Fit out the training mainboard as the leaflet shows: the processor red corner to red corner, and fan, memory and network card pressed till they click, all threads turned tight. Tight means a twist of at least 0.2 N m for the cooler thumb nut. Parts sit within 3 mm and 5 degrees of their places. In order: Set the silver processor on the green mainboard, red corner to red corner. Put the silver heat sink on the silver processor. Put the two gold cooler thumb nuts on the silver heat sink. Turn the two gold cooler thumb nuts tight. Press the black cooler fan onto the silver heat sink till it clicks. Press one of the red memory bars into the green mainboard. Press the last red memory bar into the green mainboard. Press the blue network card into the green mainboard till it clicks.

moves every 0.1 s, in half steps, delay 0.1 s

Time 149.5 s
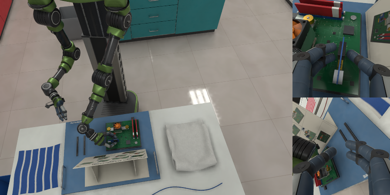C556 R351827427533561428433569527017t500483645i512516647m488516647e348799554 L434857398576563518520505402021t500520645i512482646m488481646e422772469

L504432514496504500500e537566575
L502422522494506502500
L501430546488512504500
L501444574482518506500
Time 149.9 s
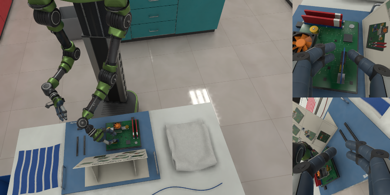C556 R351827427533561428433569527017t500483645i512516647m488516647e348799554 L435844401575565514517502401023t500521646i512481647m488480647e430787485

L502460600476526506500
L504466624468534507500
L505472640460542509500
L513472646456546513500
